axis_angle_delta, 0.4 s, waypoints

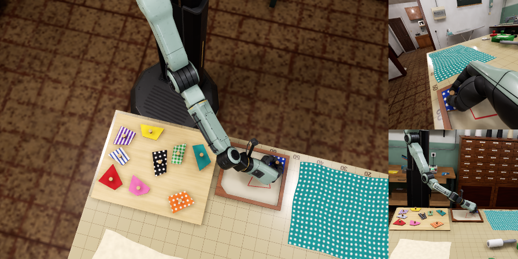R 286 662 32, -64 31 -70, 45 89 0, 1, tips 20 40 148, 22 68 151, 8 53 83, -13 49 74. Camera 655 457 1411, -24 -11 -96, -45 90 1

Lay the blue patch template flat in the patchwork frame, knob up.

position: 0.0 0.0 0.2; rotation: 0.83 -0.20 -0.52 0.1; gripper: 0.4; thumb: 0.0 -0.3 0.0; index: -0.1 0.2 0.0; middle: 0.0 0.0 0.0; ring: 0.0 0.0 0.0
